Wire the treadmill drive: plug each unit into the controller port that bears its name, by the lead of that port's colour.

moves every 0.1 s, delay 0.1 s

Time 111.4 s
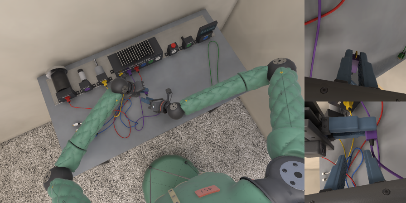C575 R488766323424549543564570531031e643700336 L487771337561576522572435525012e395733211

L475496495502490494500
L488498497501495496500
L496500499
hold
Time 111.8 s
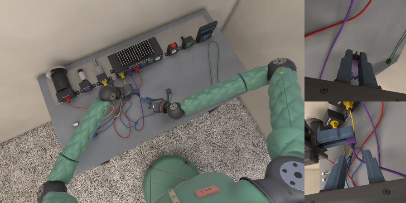C575 R488766323424549543564570531031e643700336 L479770335564571531563429531012e393733204

hold
hold
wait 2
L501500499
hold
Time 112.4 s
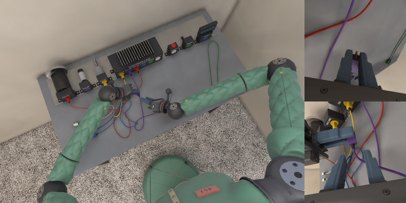C575 R488766323424549543564570531031e643700336 L479770335564571531564430531012e393733204

hold
hold
R495502503
R490504508
R484506513500500501500
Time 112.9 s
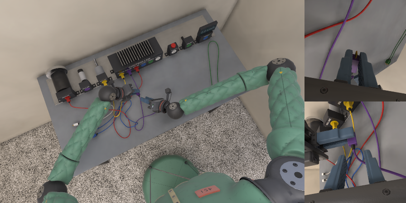C575 R486767325424549543564570531031e641701337 L479770335563571531564430531012e393733204

R483508515
R484507513
R488506510e485499506
R493504506e490498505
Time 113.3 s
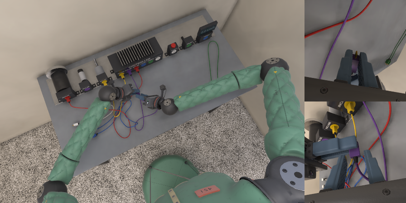C575 R479770331424549543563571531031e636702338 L479770335564571531564430531012e393733204

Re495499502
hold
R501499499500500500469
hold
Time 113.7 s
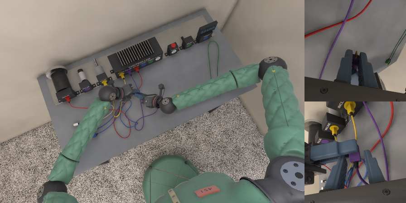C575 R479770331424549543563571531031e635702339 L479770335564571531564430531012e393733204

hold
hold
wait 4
L500500500501499500516
hold
